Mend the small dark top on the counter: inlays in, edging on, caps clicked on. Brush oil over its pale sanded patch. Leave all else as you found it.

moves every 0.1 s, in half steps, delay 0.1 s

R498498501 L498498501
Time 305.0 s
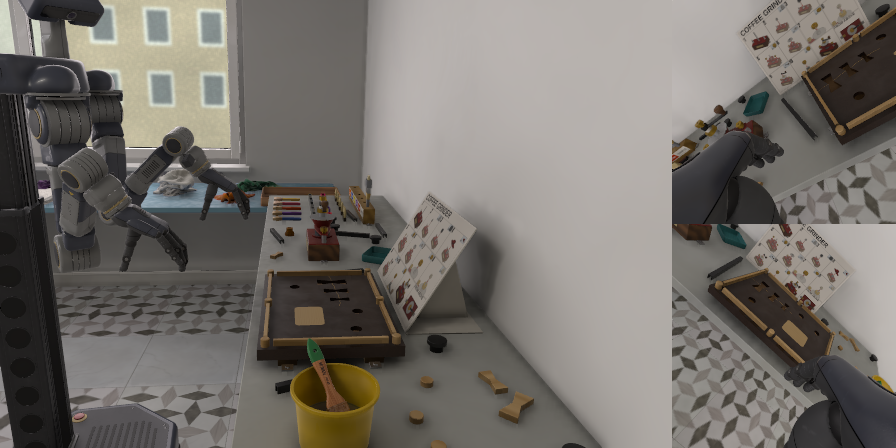C515 R405593505500600500598500522096t515488623i521606624m504606625r487607622l472604602e349597536 L424589597500600500402500478096t515512623i521394624m504394625r487393622l472396602e344590611

hold
Ri501500500r500489501l500498501 L497500502
Ri502500500m501500500r500458494l502476507 L497500502
Rm502500500r502437467l506446496
Rm502500500r503452448l507440467
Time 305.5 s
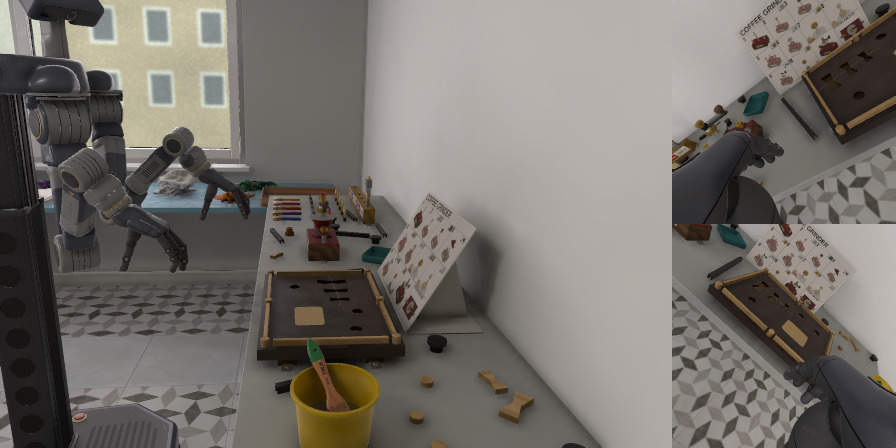C515 R405593505499600500598500522096t515488623i523605624m505606625r487574619l473587608e349597536 L424589597500600500402500478096t515512623i521394624m504394625r487393622l472396602e344590611

Ri501500500l505464455
Rl501491466
Rl500501485
Rr500500498l500501496
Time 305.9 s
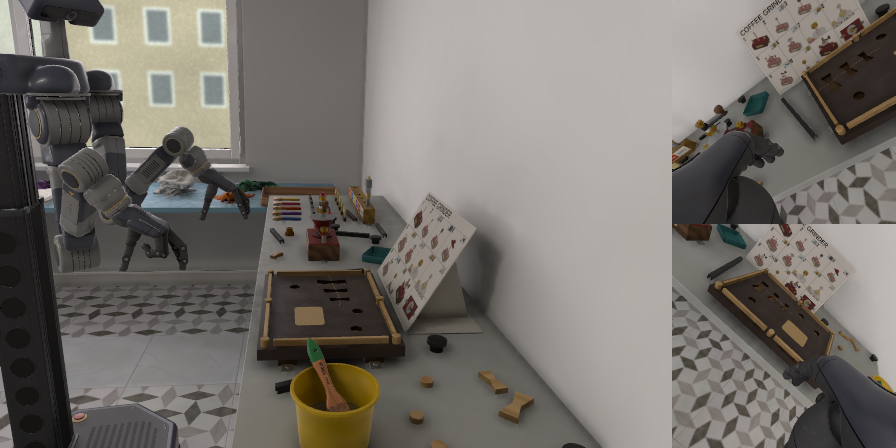C515 R405593505499600500598500522096t515488623i524605624m506606625r490540570l479538562e349597536 L424589597500600500402500478096t515512623i521394624m504394625r487393622l472396602e344590611

R499498503r500500496l500501498
R506494503501500497500r500500498
R521486504500498493500r500500498
R535478505500496488500
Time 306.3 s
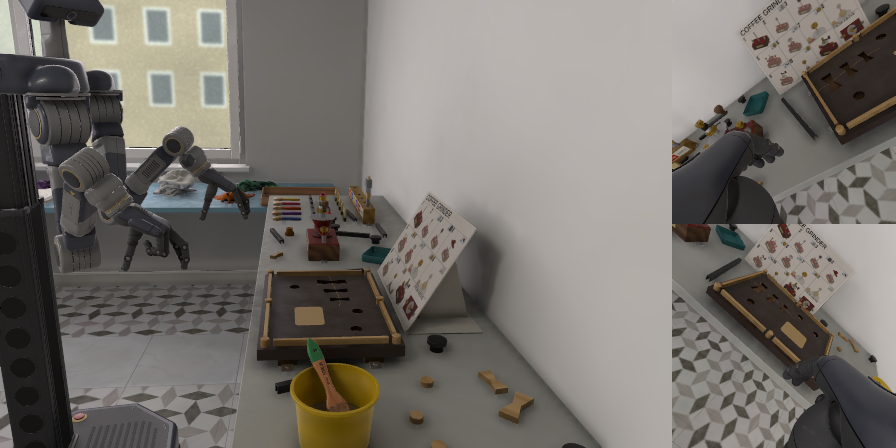C515 R407592505501600501598499522096t515488623i524605624m506606625r490540568l478539560e349597536 L424589597500600500402500478096t515512623i521394624m504394625r487393622l472396602e344590611

R550468506501496486500
R562460510502496483500r500500499e529496462
R570452517502494480500e529494455
R574444519502492480500e535490449
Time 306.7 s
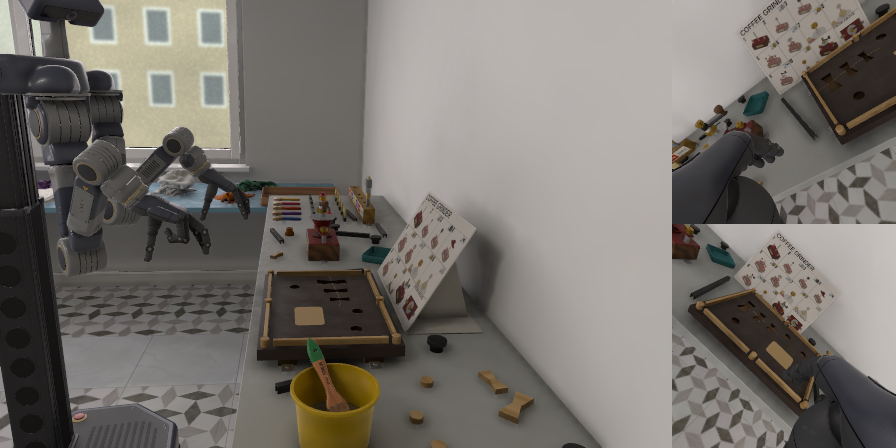C515 R419585507512599501596488526096t515488623i524605624m506606625r490540566l478539560e355597530 L424589597500600500402500478096t515512623i521394624m504394625r487393622l472396602e344590611

R576436527502490480500e540486442
R576434534502488480500e540480437
R573436541502488483500e539476433
R565440548502488487500e538468427
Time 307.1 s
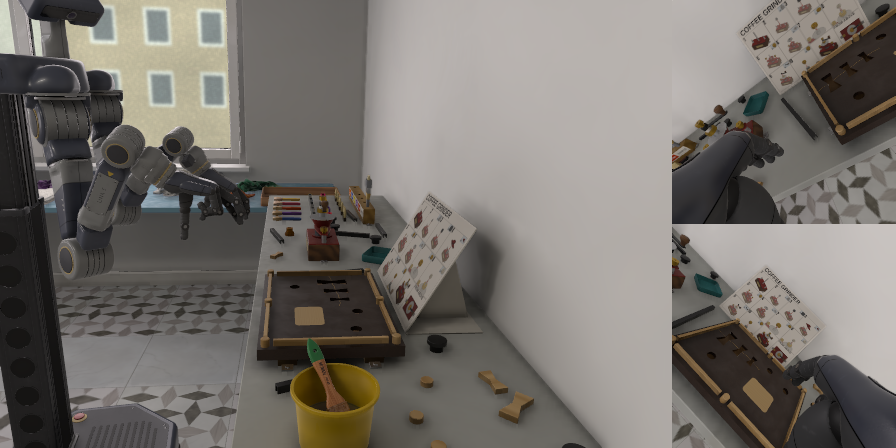C515 R439570514526596505590474534096t515488623i524605624m506606625r490540566l478539560e365592513 L424589597500600500402500478096t515512623i521394624m504394625r487393622l472396602e344590611

R558448552502488492500e534460424
R548460550502488496500e529454423
R540474548501490502500e524448423
R534490545499492505500e521442425
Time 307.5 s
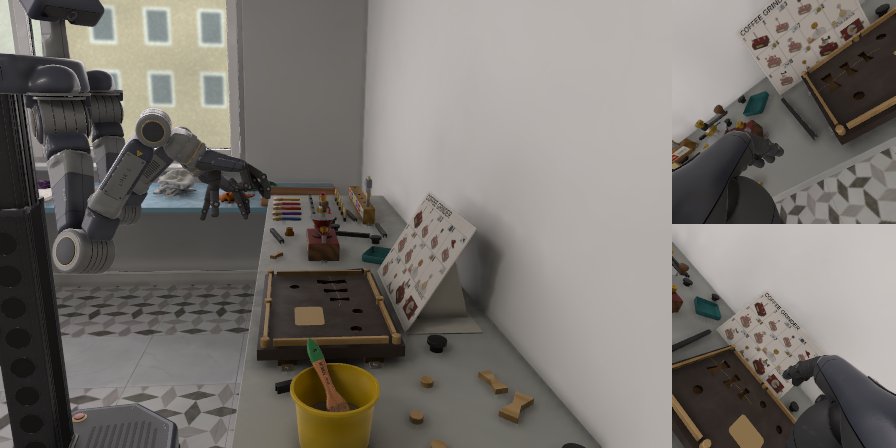C515 R450562523528596507587472541096t515488623i524605624m506606625r490540566l478539560e371584500 L424589597500600500402500478096t515512623i521394624m504394625r487393622l472396602e344590611

R527502538499496510500e514438429
R518514527498500513500e510436434
R512526516497504515500e504436440
R508532505496506516500e501436446
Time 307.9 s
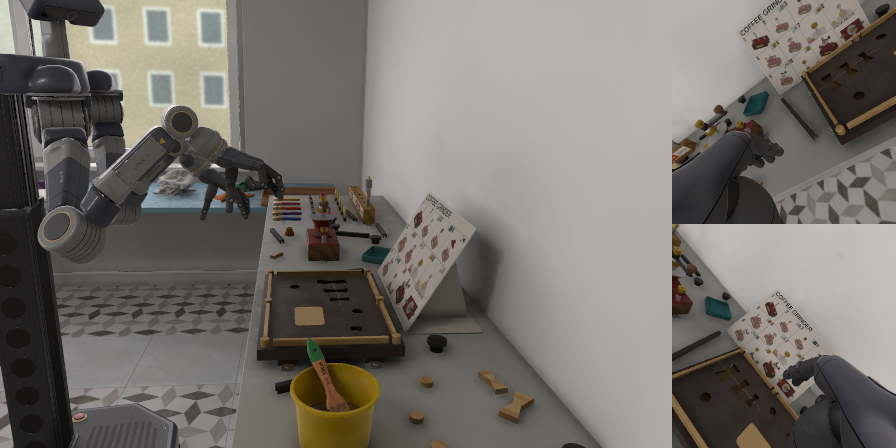C515 R456565530517598505589482542096t515488623i524605624m506606625r490540566l478539560e375567481 L424589597500600500402500478096t515512623i521394624m504394625r487393622l472396602e344590611

R504534495496508516500e497440455
R501536490497510515500e494446462
R499534487496510514500e495450468
R497528483497510511500e495458475
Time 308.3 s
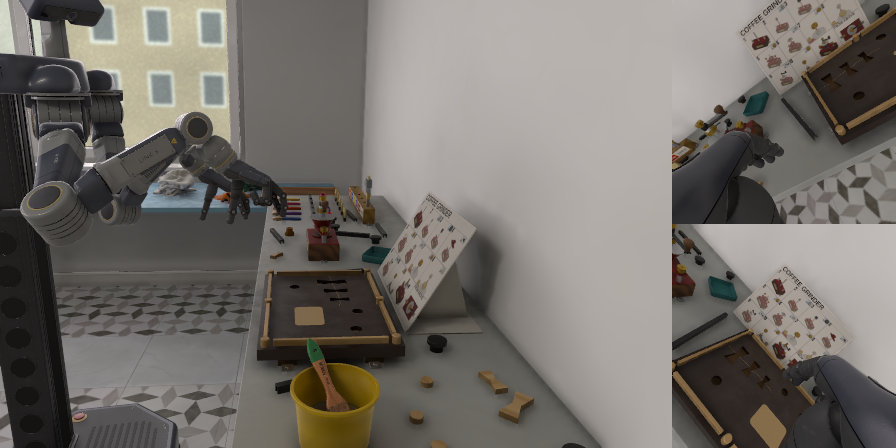C515 R456572528506600502593493537096t515488623i524605624m506606625r490540566l478539560e374557474 L424589597500600500402500478096t515512623i521394624m504394625r487393622l472396602e344590612

R498520485498508508500e493468481
R497514488497506506500e498478489
R497506495e502488496
Re502496499
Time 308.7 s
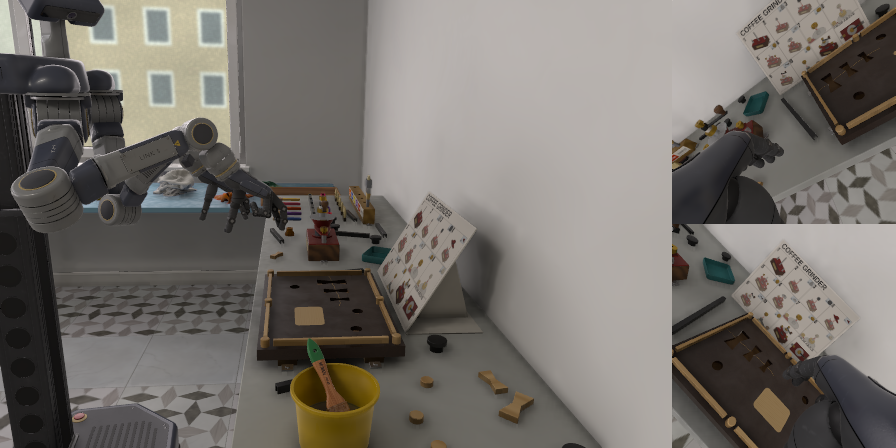C515 R456577524500600500595500531096t515488623i524605624m506606625r490540566l478539560e374550469 L424589597500600500402500478096t515512623i521394624m504394625r487393622l472396602e344590611

R497498502
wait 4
R495498503
hold
hold
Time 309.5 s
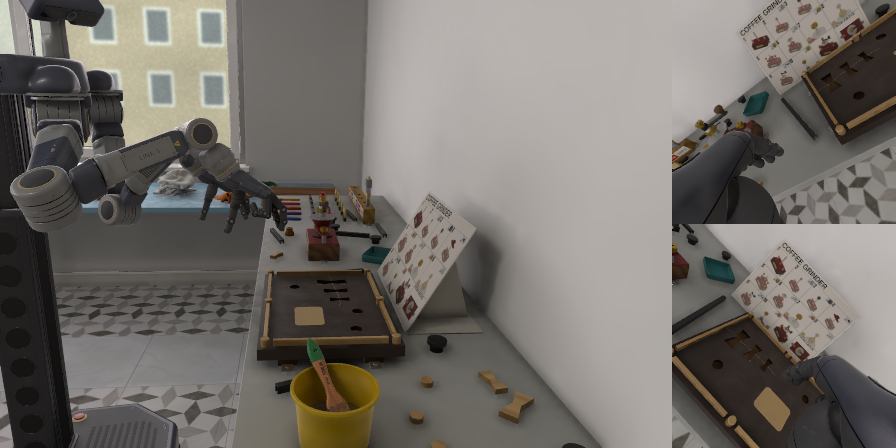C515 R456577524500600500595500532096t515488623i524605624m506606625r490540566l478539560e373550469 L424589597500600500402500478096t515512623i521394624m504394625r487393622l472396602e344590611

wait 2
Li501500500r500511501l500502501
Li502500500m501500500r500542494l502524507
Li502500500m502500500r502563467l506554496
Lr503549448l507560467
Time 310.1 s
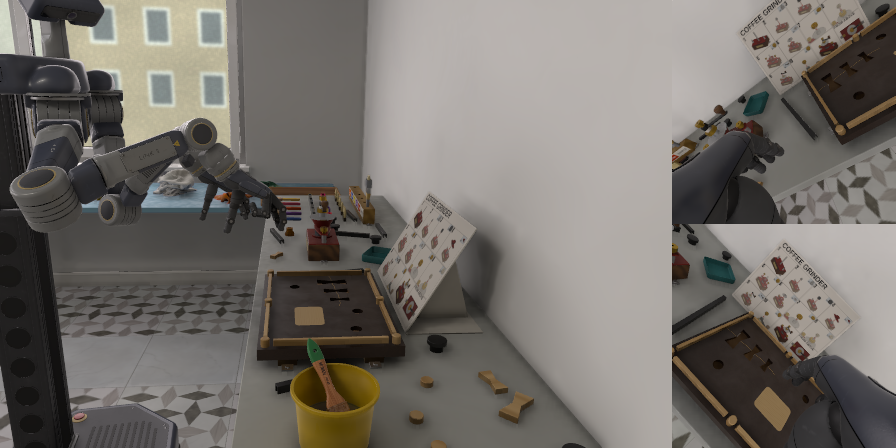C515 R456577525500600500595500532096t515488623i524605624m506606625r490540566l478539560e373550469 L424589597500600500402500478096t515512623i522395624m504394625r487412622l472404606e344590611

Ll505536455
Ll501509467
Ll500499485
Lr500500498l500499496
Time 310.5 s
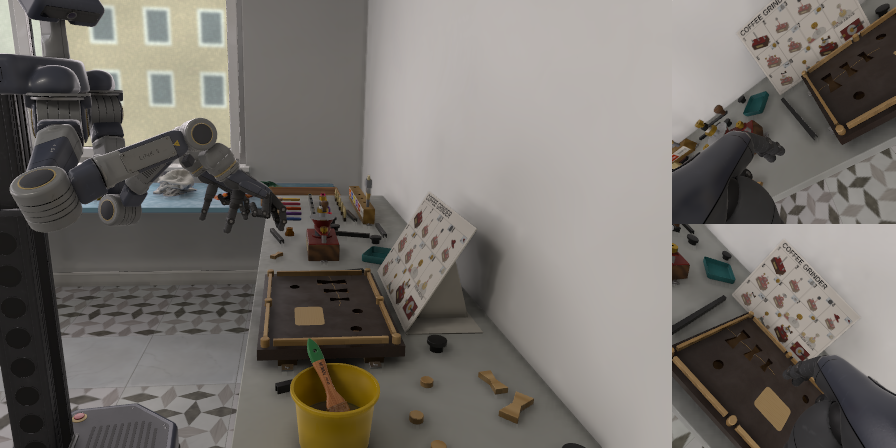C515 R456577525500600500595500532096t515488623i524605624m506606625r490540566l478539560e373550469 L424589597500600500402500478096t515512623i523394624m506394625r490461571l479462566e344590611

Lr500499496l500499497
L499496503
L505494504499498498500
L509492507496498498500
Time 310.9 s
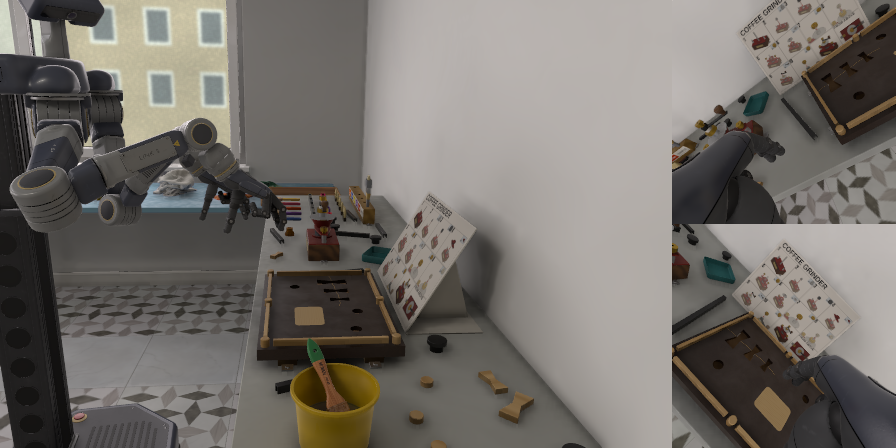C515 R456577525500600500595500532096t515488623i524605624m506606625r490540566l478539560e373550469 L424589597500600500402500478096t515512623i523394624m506394625r490460567l478461560e344590611

L512488509495496496500e514498508
L514484512494496494500e519498512
L518484515494496494500e520498511
L521480516494494494500e525496511
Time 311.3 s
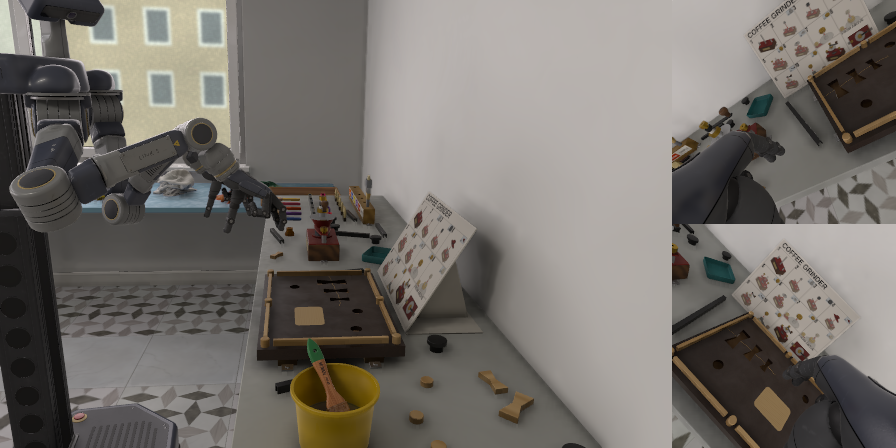C515 R456577525500600500595500532096t515488623i524605624m506606625r490540566l478539560e373550469 L427586599503600496403502475096t515512623i523394624m506394625r490460567l478461559e348589613

R497496502 L526476520493492492500e529494513
L529472525492492491500e530494515
L529470529492492491500e533494520
L531468533494492490500e534492526
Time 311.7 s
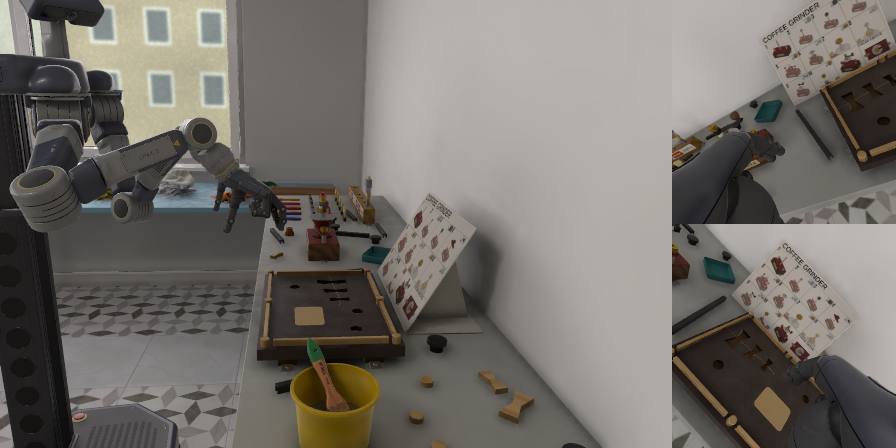C515 R455577525500600500595500532096t515488623i524605624m506606625r490540566l478539560e373550469 L434581603509599492405506470096t515512623i523394624m506394625r490460567l478461559e354588617

L532466539494492490500e534492531
L534466545494490490500e535492535
L532466551494490490500e535492540
L530464554496490489500e534490545
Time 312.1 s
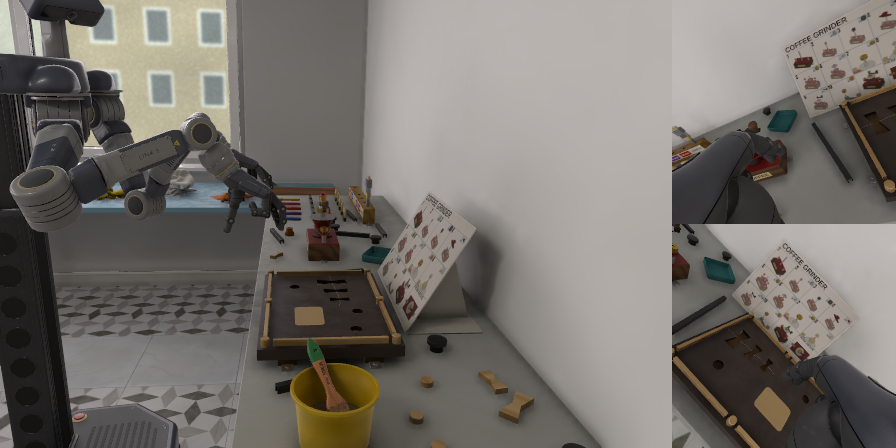C515 R456577525500600500595500532096t515488623i524605624m506606625r490540566l478539560e373550469 L442574611517598488408512463096t515512623i523394624m506394625r490460567l478461559e362586624

R498498501 L528466560496488489500e530490552
L527468565498488489500e527488558
L522470573499488491500e523488563
L518472578499488491500e519486568
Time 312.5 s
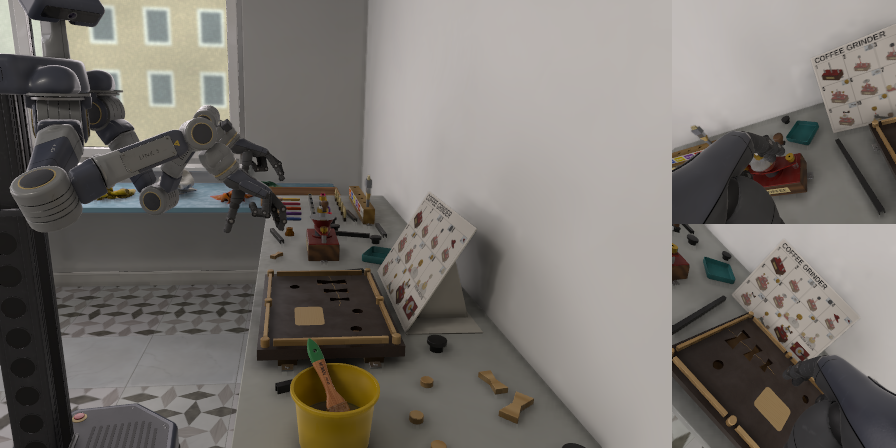C515 R456577525500600500595500532096t515488623i524605624m506606625r490540566l478539560e373549469 L449566625526596488413518455096t515512623i523394624m506394625r490460567l478461559e368584637

L514478580500486493500e512486572
L509482583501486495500e507486575
L503486589502486496500e499484577
L498490592502486496500e491484580
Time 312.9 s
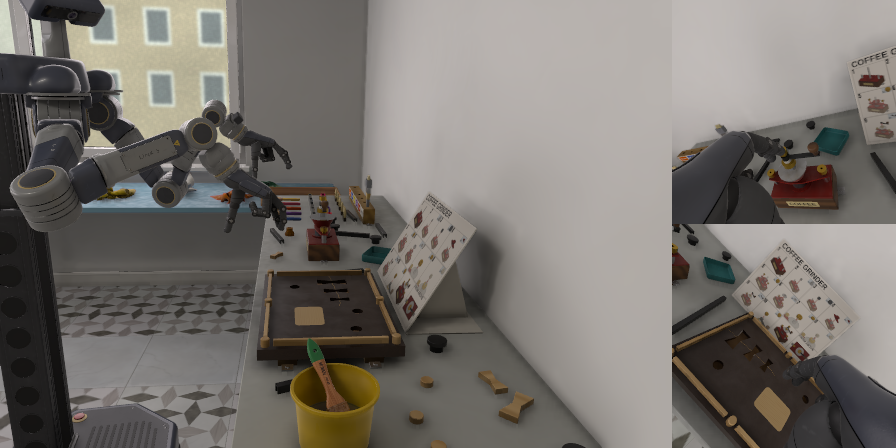C515 R456577525500600500595500532096t515488623i524605624m506606625r490540566l478539560e373550469 L453562640531595491418522447096t515512623i523394624m506394625r490460567l478461559e370581649

L492496593502484499500e484484579
L484502595504484502500e477482579
L478508597505484504500e468482577
L473514597503482505500e462482573
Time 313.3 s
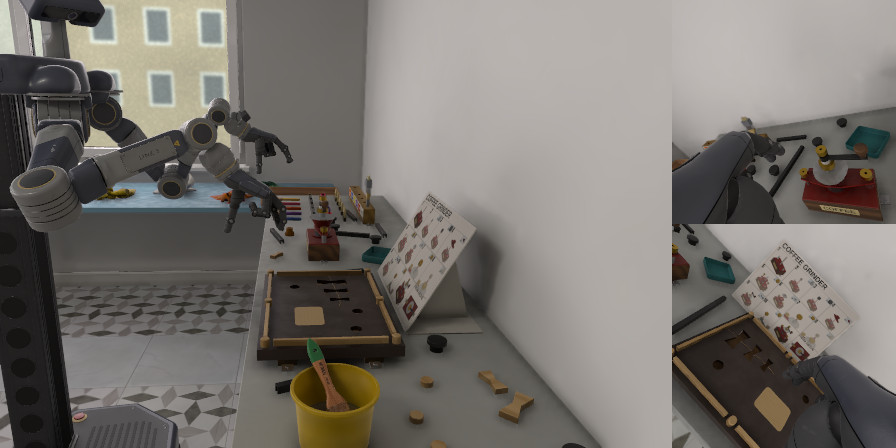C515 R456577525500600500595500532096t515488623i524605624m506606625r490540566l478539560e373550469 L452562661532595497425523439096t515512623i523394624m506394625r490460567l478461559e367578666

L466518596501482506500e457480569
L460522593501482509500e450480564
L453526590501482509500e447480559
L450530588500482512500e443482552
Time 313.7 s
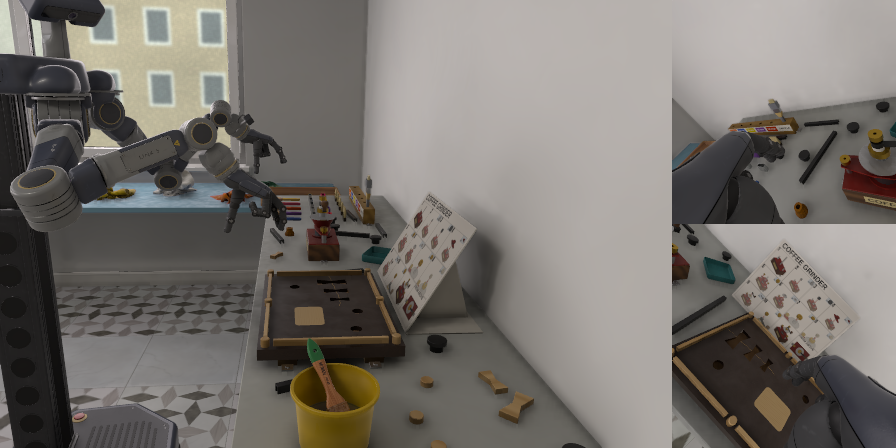C515 R456577525500600500595500532096t515488623i524605624m506606625r490540566l478539560e373549469 L444567684526597503433520428096t515512623i523394624m506394625r490460567l478461559e353573685

L445532584500482512500e441482546
L439534578497482511500e440482540
L436534573497482511500e440482536
L436532565497482511500e443480529
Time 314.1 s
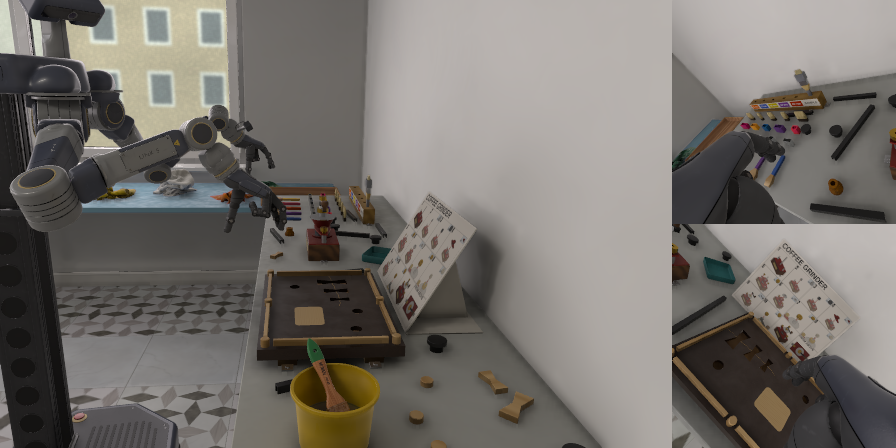C515 R456577525500600500595500532096t515488623i524605624m506606625r490540566l478539560e373550469 L431574702517598505443514419096t515512623i523394624m506394625r490460567l478461559e340569694

L437532558495482512500e447482524
L436532554495482512500e450484518
L439530545497484511500e453486514
L443526538496486509500e456488512
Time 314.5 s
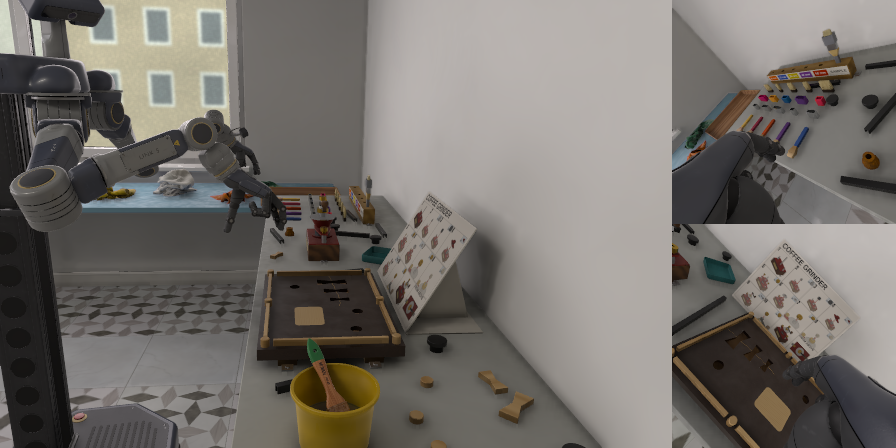C515 R456577525500600500595500532096t515488623i524605624m506606625r490540566l478539560e373549469 L417582715508600504453507412096t515512623i523394624m506394625r490460567l478461559e328566698

L448524533495488508500e461488509
L453522527497490506500e466490506
L459518522497490506500e473492505
L467512515498492504500e480492502
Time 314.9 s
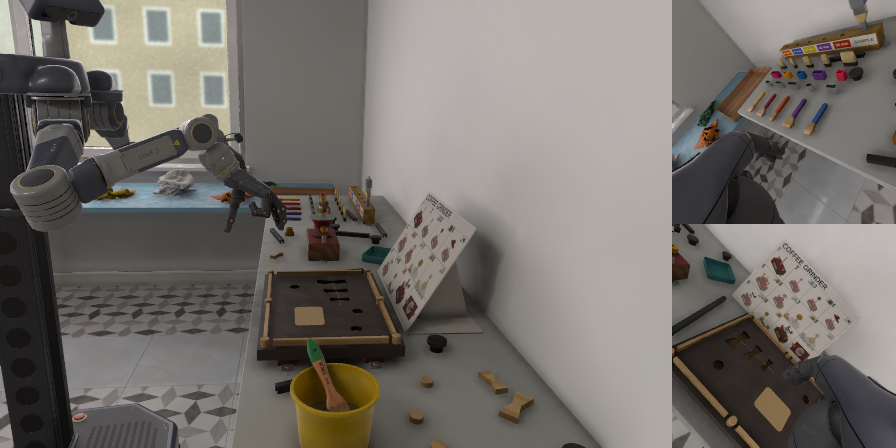C515 R456577525500600500595500532096t515488623i524605624m506606625r490540566l478539560e373550469 L407587721503600502460503408096t515512623i523394624m506394625r490460567l478461559e321564699

L477508511498494504500e485494502
L485506506e494496501
L492502502
hold
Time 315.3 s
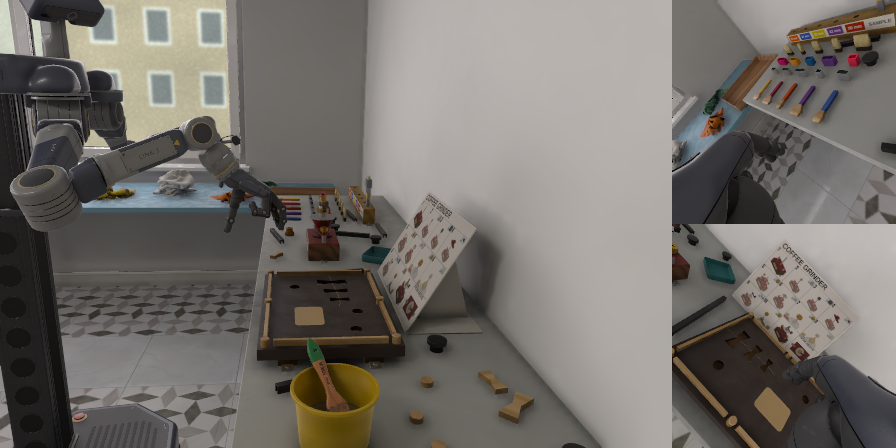C515 R456577525500600500595500532096t515488623i524605624m506606625r490540566l478539560e373550469 L402589724500600500464500407096t515512623i523394624m506394625r490460567l478461559e317563699

L497498499
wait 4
L496498498
hold
hold
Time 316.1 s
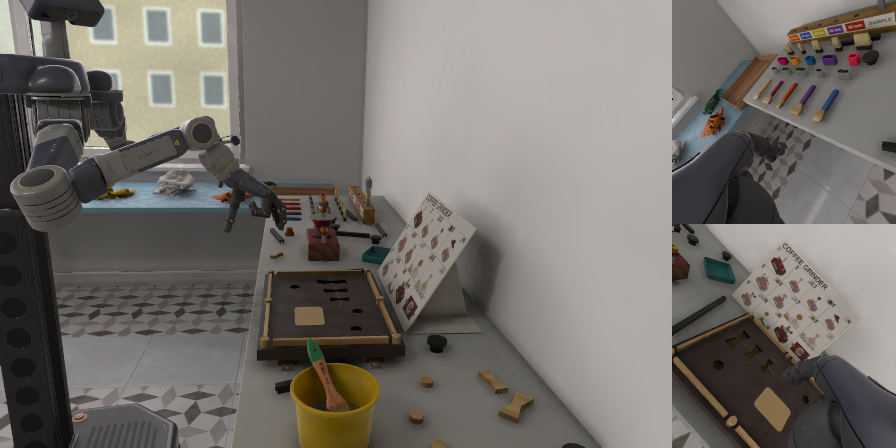C515 R456577525500600500595500532096t515488623i524605624m506606625r490540566l478539560e373550469 L402589724500600500464500407096t515512623i523394624m506394625r490460567l478461559e317563699

hold
B501497499
B504489497
B509477494
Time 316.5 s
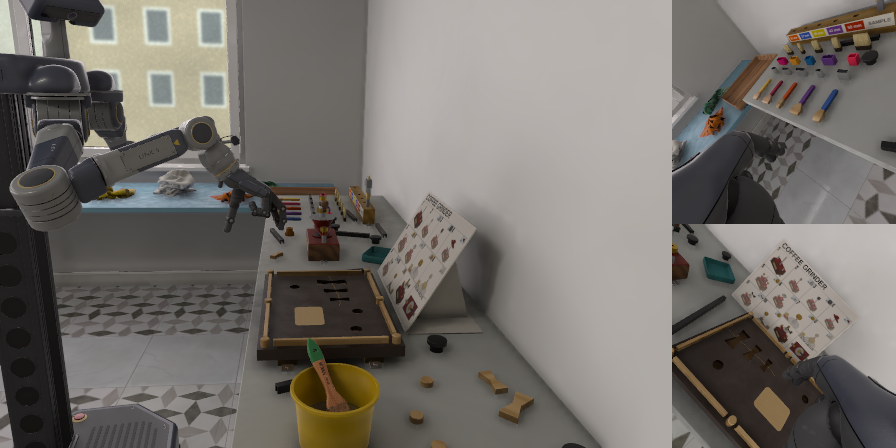C515 R456576524500600499595500531096t515488623i524605624m506606625r490540566l478539560e374550467 L403589723500600499464500407096t515512623i523394624m506394625r490460567l478461559e318563697

B513466491
B517456488
B519449486
B521444485
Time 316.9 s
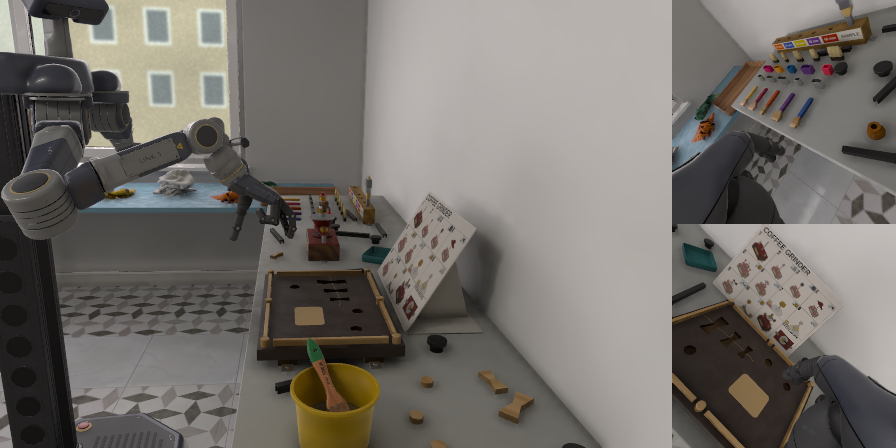C515 R465577502500600500596500528096t515488623i524605624m506606625r490540566l478539560e381550449 L419589702500600500461500408096t515512623i523394624m506394625r490460567l478461559e333563681

B522441484
B522440484
B521442484
B520446485
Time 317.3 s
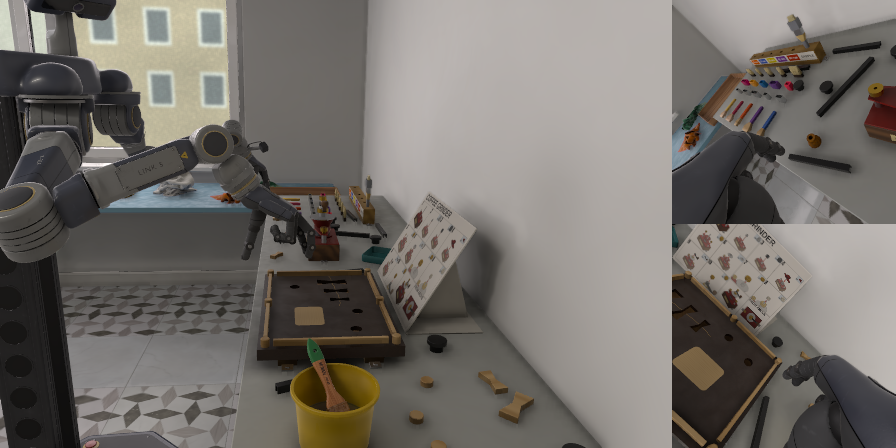C515 R476577471500600500597500523096t515488623i524605624m506606625r490540566l478539560e389550423 L439589674500600500456500410096t515512623i523394624m506394625r490460567l478461559e353563657

B518453487
B515461489
B511470492
B507480495
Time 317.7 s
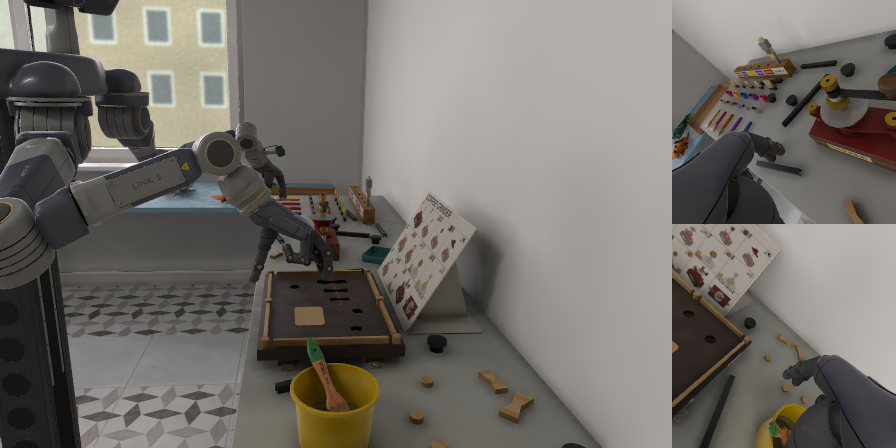C515 R482577450500600500598500520096t515488623i524605624m506606625r490540566l478539560e393550407 L452589654500600500453500412096t515512623i523394624m506394625r490460567l478461559e364563642

hold
hold
hold
hold
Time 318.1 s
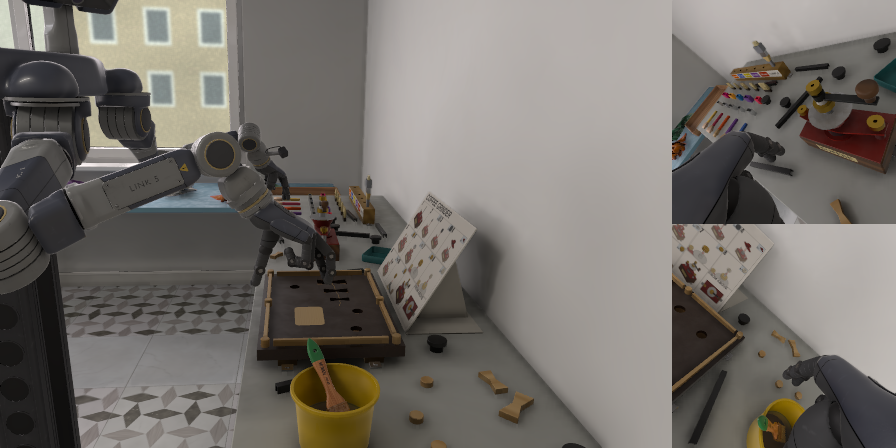C515 R483576448500600500598500520096t515488623i524605624m506606625r490540566l478539560e394549402 L454589652500600500453500412096t515512623i523394624m506394625r490460567l478461559e367563637

hold
hold
hold
hold
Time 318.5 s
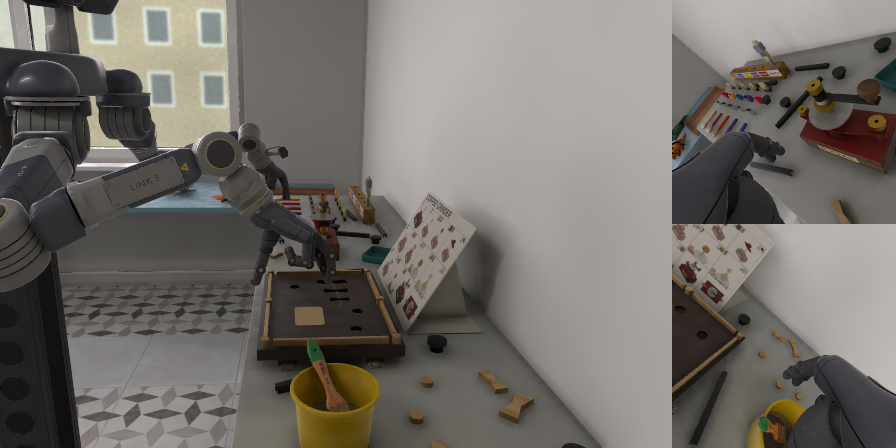C515 R483577447500600500598500519096t515488623i524605624m506606625r490540566l478539560e394550402 L454589651500600500453500412096t515512623i523394624m506394625r490460567l478461559e367563637

hold
L497522502t500497501i500506501m500503500
L497548499t500489501i500515501m500512500
L499580498t500488501i500514500m500512500
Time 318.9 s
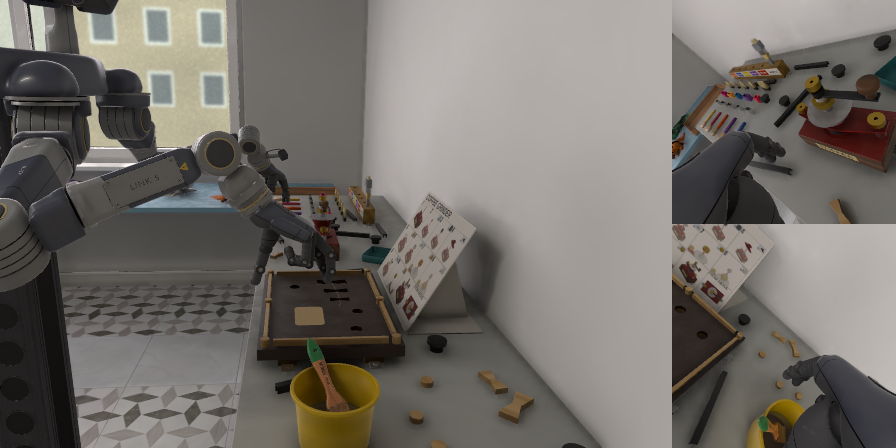C515 R483577447500600500598500519096t515488623i524605624m506606625r490540566l478539560e394550402 L454594652500600500453500412092t515508624i523403626m506399625r490460567l478461559e366566636

L497604499t500488500i501511500m500512500e481538467
L496616500t500489500m500511500e481536467
L496610500t500495500i500504500m500503500e487536466
L497586499t501480499i499512499m500509499r500500498l501500498e494528474
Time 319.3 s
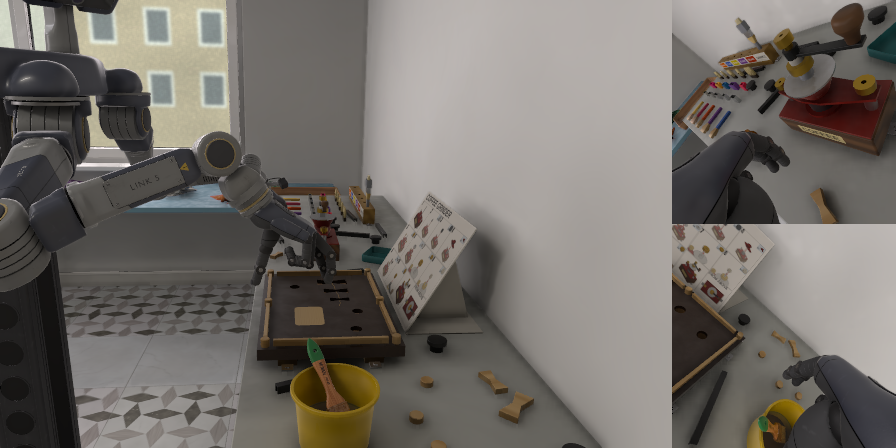C515 R483577447500600500598500519096t515488623i524605624m506606625r490540566l478539560e394550402 L454618652500600500453500412065t515494624i524414625m506412625r490460567l478461559e362574628

L497554499t500495500i500502500m500503500r500500499l501500500e497516483
L497526499t501479497i499509499m500513498r500499498l500500499
Lt499507500i500495500m500499500r500500501l500500501
hold
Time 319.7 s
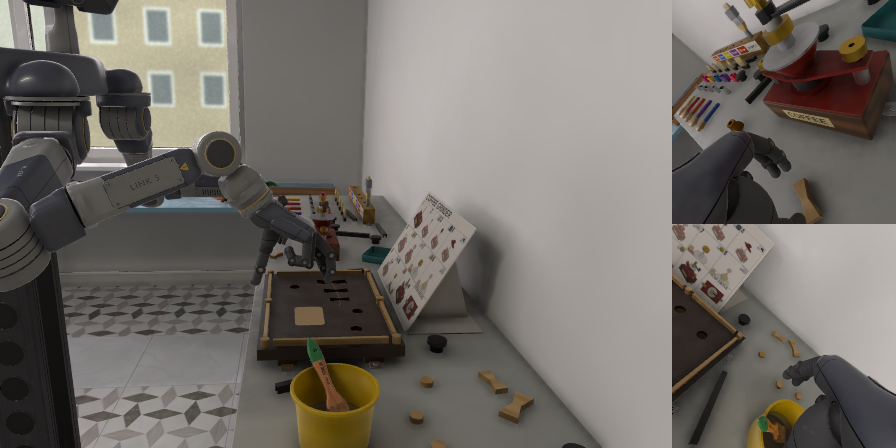C515 R483577447500600500598500519096t515488623i524605624m506606625r490540566l478539560e394549402 L454626651500600500453500412042t516478624i523422625m506421624r490460565l479461559e361577626

hold
Lt500505500
L500504500
L502514499
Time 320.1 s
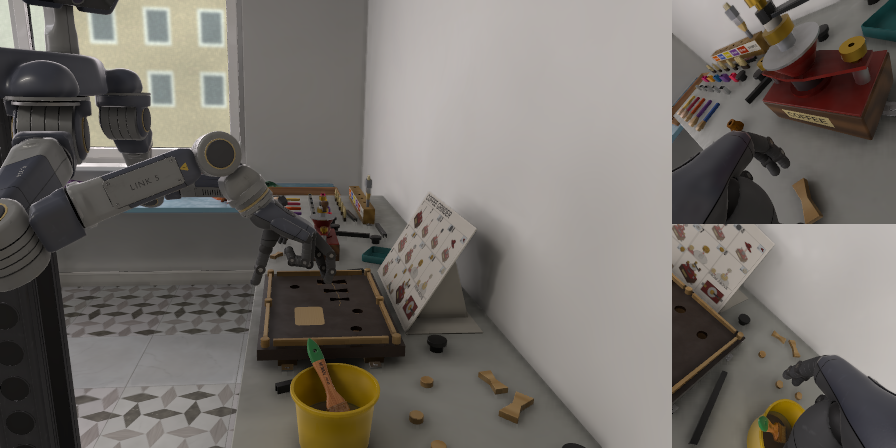C515 R483577447500600500598500519096t515488623i524605624m506606625r490540566l478539560e394550402 L454626652500600500453500412060t515491624i523415625m506416625r490460566l479461559e361577626

L502524496500502500500
L501528497
L500528500
L497528499
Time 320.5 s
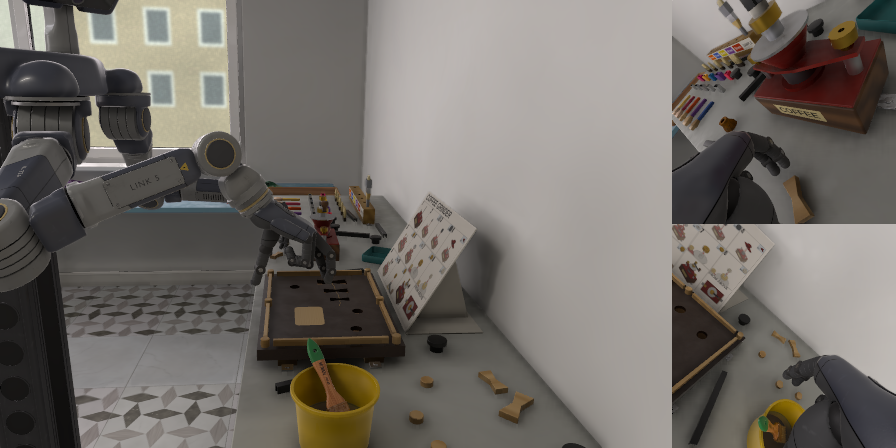C515 R483577447500600500598500519096t515488623i524605624m506606625r490540566l478539560e394550402 L454631651500600500452500412060t515491624i523415625m506416625r490460566l479461559e362578624

L497522499
hold
L497506499
Lm501499501
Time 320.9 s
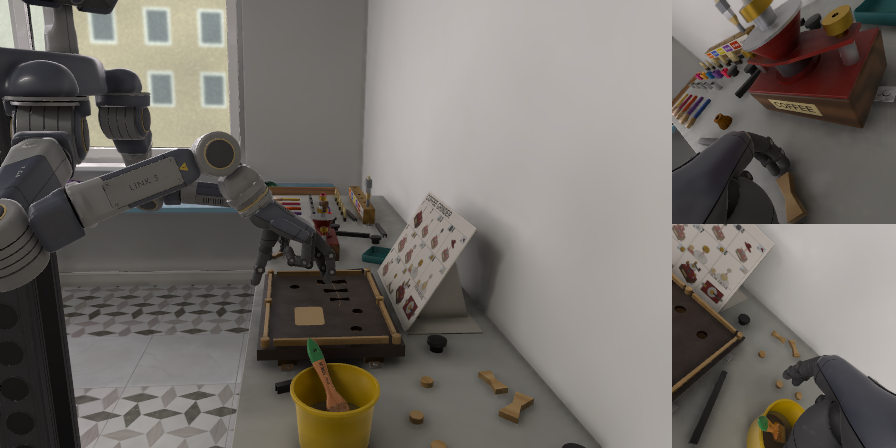C515 R483577447500600500598500519096t515488623i524605624m506606625r490540566l478539560e394549402 L454634651500600500452500412060t515491624i523415625m506416625r490460566l479461559e362579623

hold
L498504501t500494500i500505500m500504500
L498500501t500494500m500505500e501494506
L498496501i500505500
Lt500495500i500505500m500504500
Lt500496500i500505500m500504500
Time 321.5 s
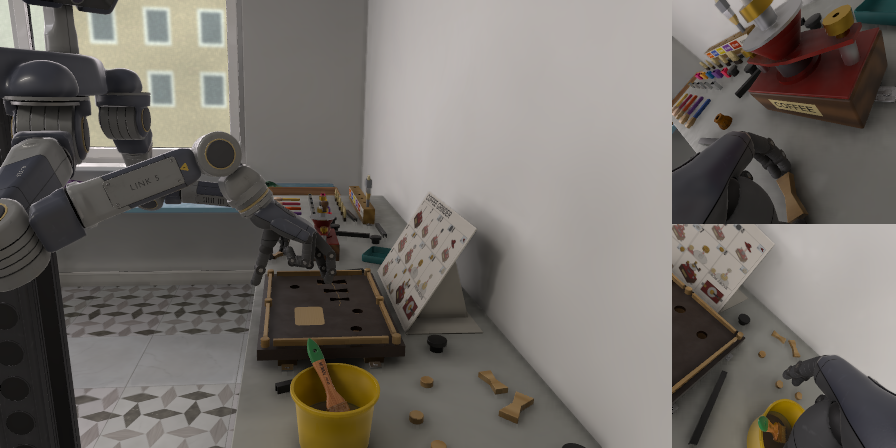C515 R483577447500600500598500519096t515488623i524605624m506606625r490540566l478539560e394549402 L454634651500600500452500412050t515486624i523421625m506421625r490460566l479461559e362578624

Lt500496500i500505500m500504500
Lt500501500i500499500m500504500
Lt500497500i500501500m500501500
Lt501487498i500505499m500504499r500499498l500500498
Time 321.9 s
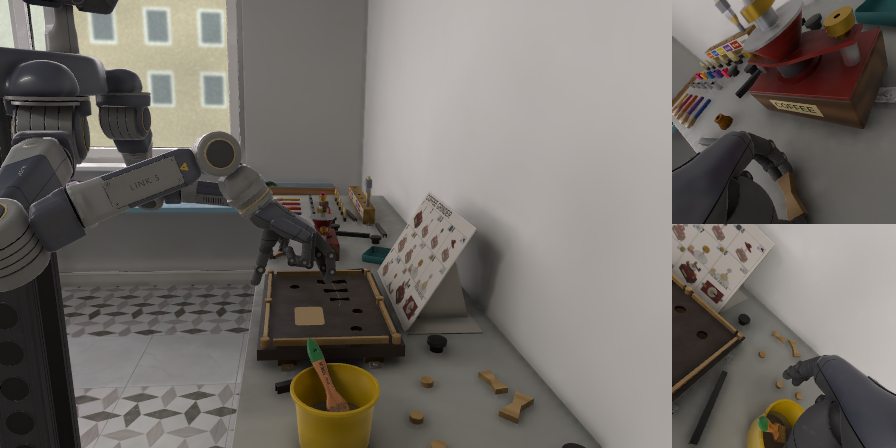C515 R483577447500600500598500519096t515488623i524605624m506606625r490540566l478539560e394549402 L454634651500600500452500412046t515485624i523424625m506425625r490460566l479461559e362578624

Lt501478496i499510499m500507498r500500497
Lt502477495i499511498m500510497r500500497l501500497
Lt502477495i499513498m500512497r500500497
Lr500500497l501499498
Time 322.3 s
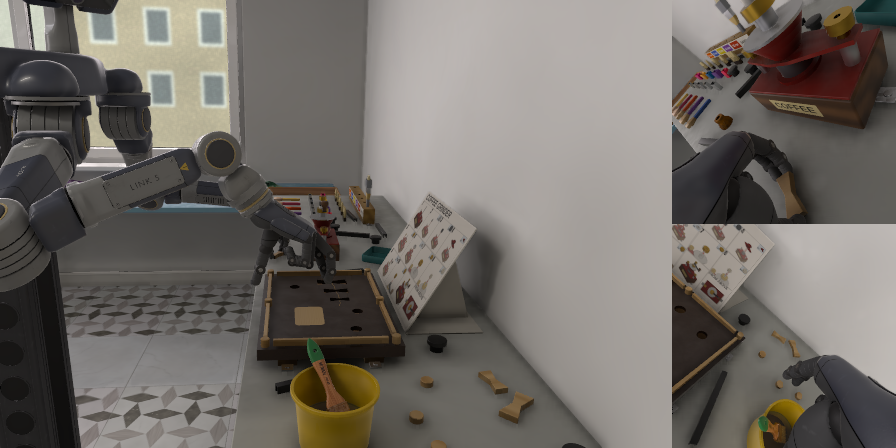C515 R483577447500600500598500519096t515488623i524605624m506606625r490540566l478539560e394549402 L454634651500600500452500412042t515482624i523424625m506424625r490460564l479461557e362578624

L498492497r500500497l500500498
L499476491500502500500r500500497l500500498
L500462472500508500500
L505458437500516500500m499511497r500499497l500499498e497500502
